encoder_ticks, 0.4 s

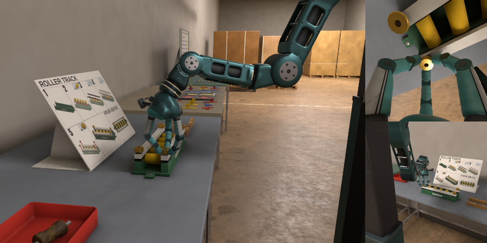R joints -10 16 84 11 -62 163, 533 96 78, 0 0 -100, -91 -42 0, 21, tips 0 -19 151, 17 10 152, -16 9 152. Torso joints 826. Base. Camera 443 895 349, 5 -97 -23, -100 -5 0
1939,2235,3009,2177,1338,3901,21,0,-19,151,17,10,152,-16,9,152,826,0,0,2048

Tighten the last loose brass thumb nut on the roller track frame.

1939,2237,3011,2175,1336,3901,24,0,-20,151,18,10,152,-17,9,152,826,0,0,2048
